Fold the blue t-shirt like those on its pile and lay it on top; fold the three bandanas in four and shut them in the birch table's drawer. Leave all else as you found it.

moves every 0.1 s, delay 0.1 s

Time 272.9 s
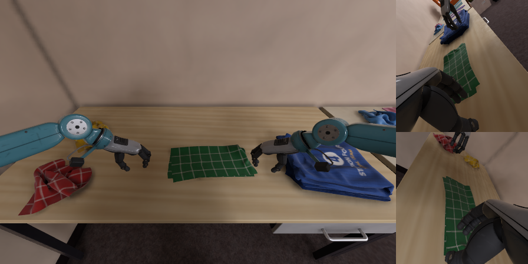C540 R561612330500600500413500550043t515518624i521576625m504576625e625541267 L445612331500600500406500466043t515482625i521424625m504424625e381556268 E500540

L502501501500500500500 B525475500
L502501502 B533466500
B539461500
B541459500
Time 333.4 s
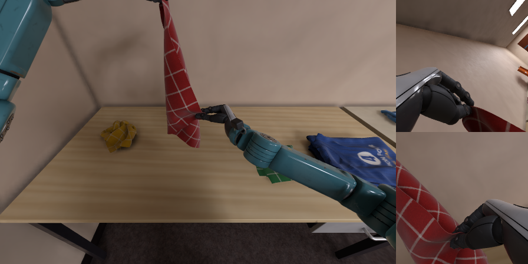C540 R506571355412527539534479592000t517540626i523551626m508550626e601579278 L478500368572557540450582472000t515456623i526451624m504449624e410536293 E500540

R519491519505505487500 L489510515500488500500
R517490518505505487500 L489510515500489500500
R517490518504505487500 L490511514500489500500i496514493
R517490519504505487500e504478507 L490512514500488500500
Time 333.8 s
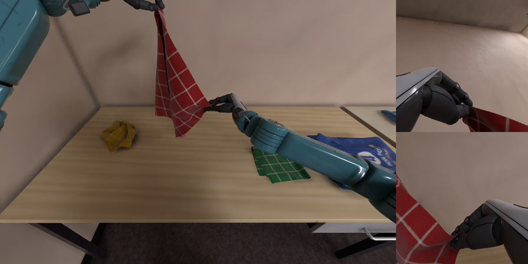C540 R514567363421540547535466587000t517540626i523551626m508550626e604571281 L474504374564557551456582464000t514456623i522449625m504449624e406538291 E500540

R516490519505505487500e503478507 L491512514500488500500
R515489519505505487500 L492512515500488500500
R515489519504505487500 L492513515500488500500i498516492
R514488519504504487500 L492513515500488500500
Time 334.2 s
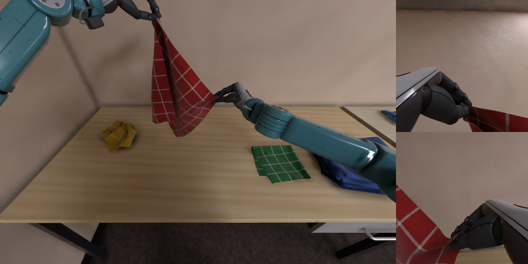C540 R520564370432549554534455583000t517540626i523551626m508550626e604563284 L470509380556557560462582457000t514456623i522449625m504449624e403539289 E500540

R514488519505504487500 L493514514500488500500
R513488519505505487500 L494514514500488501500
R512488519505505487500 L494515515500489501500
R512487519505505487500 L494514514500489500500i496515493
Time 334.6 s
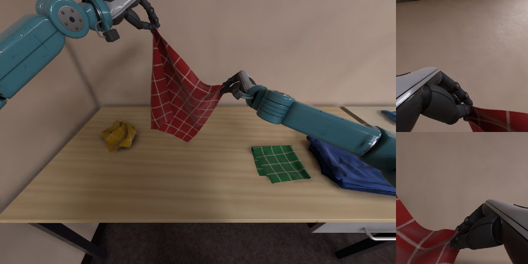C540 R526559379445557562529444577000t517540626i523551626m508551626e603557286 L467515387544558569469582452000t515456623i524449625m504449624e402539289 E500540

R512487519505505487500 L495515514500488500500e504507503
R511487519504505487500 L496515514500488500500
R510486519504505487500e492483507 L496516515500488500500i497516492
R510485520505505488500e491484507 L496516515500488500500
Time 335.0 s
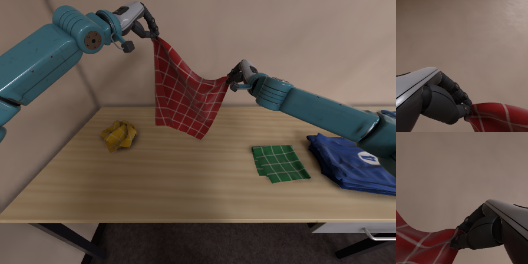C540 R531554387461561569523434572000t516541626i523551626m508551626e600551289 L465521393533558575477582447000t514455623i522448625m504449624e405543290 E500540

R510486520505505488500e489487507 L496517515501488500500
R509486520505505487500e489488506 L497517515501488500500
R509486520505504487500 L498517514500488500500
R508486520505504487500 L499518514500488500500
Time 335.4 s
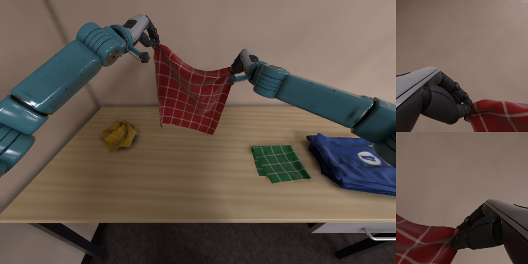C540 R536548396477562575514426565000t516541626i523551626m508550626e595545292 L463528399520557580487582444000t515455623i523448625m504449624e411550293 E500540

R506484520505505487500 L500518514500488500500
R506485520505505487500 L501518514500488500500
R505485519504505488500 L501518514500488501500
R505488516503504490500 L501515512500490501500
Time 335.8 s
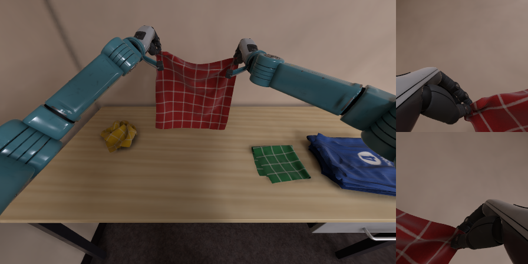C540 R539542404494559580504420560000t516541626i523551626m508550626e588541295 L462536405506558582497582443000t515455623i523448625m504449624e420556296 E500540

R503491511503503492500 L501511509500493500500
R502495506 L500505504501496500500
hold
L500500500
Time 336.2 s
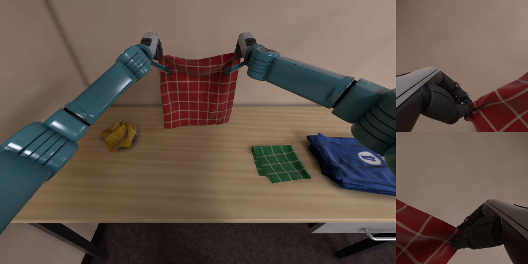C540 R540539408500557582500418557000t516541626i523551626m508550626e585540296 L462539407500557582500582443000t515455623i523448625m504449624e424557297 E500540

hold
hold
hold
hold
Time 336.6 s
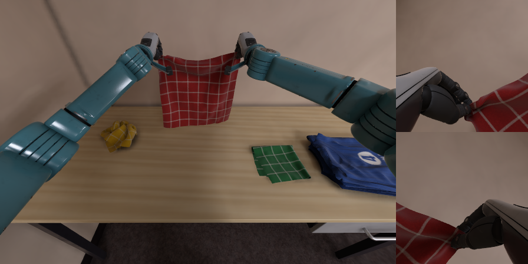C540 R540539408500557582500418557000t516541626i523551626m508550626e585540296 L462539408500557582500582443000t515455623i523448625m504449624e424557297 E500540

hold
hold
hold
hold
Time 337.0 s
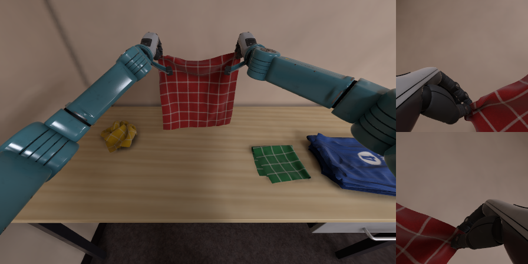C540 R540539408500557582500418557000t516541626i523551626m508550626e585540296 L462539407500557582500582443000t515455623i523448625m504449624e424557297 E500540

hold
hold
hold
hold
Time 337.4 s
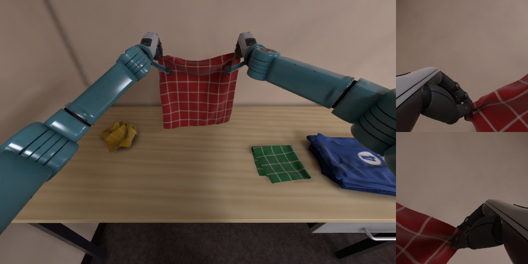C540 R540539408500557582500418557000t516541626i523551626m508550626e585540296 L462539407500557582500582443000t515455623i523448625m504449624e424557297 E500540

R500504505 L499504505
R501509511 L499509511
R501515519 L499515519
R502519523 L498518523
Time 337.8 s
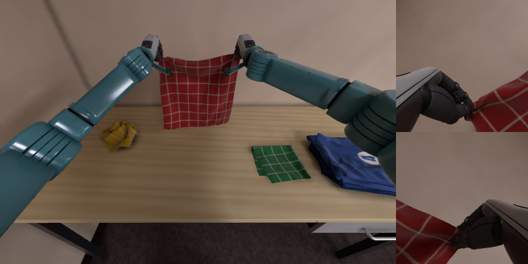C540 R541542412500557582500418557000t516541626i523551626m508550626e580542297 L462542412500557582500582443000t515455623i523448625m504449624e428557298 E500540

R502522518e479509505 L498521518
R502525510e488510502 L499523510
R501526499 L500527499
R500528490 L500529490499500500500
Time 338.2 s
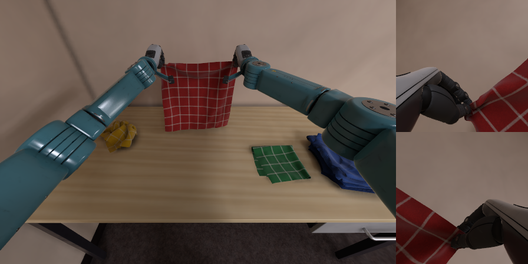C540 R541552417500557582500418557000t516541626i523551626m508550626e575546299 L462552417500557582500582443000t515455623i523448625m504449624e433559298 E500540

R501527483 L499527483e481525491
R500524478499500500500 L500523478499500500500
R500522476498500500500 L500523476498500500500
R500522476497500500500 L500523476497500500500
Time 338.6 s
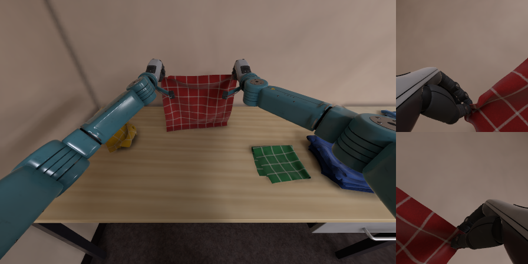C540 R541563408500558581500419558000t516541626i523551626m508550626e585553296 L461563408500559581500581441000t515455623i523448625m504449624e425570293 E500540

R500523477 L500523477
R500523477498500500500e517508492 L500522476498500500500
R500523476498500500500 L500523476498500500500
R500522476497500500500 L500522476498500500500
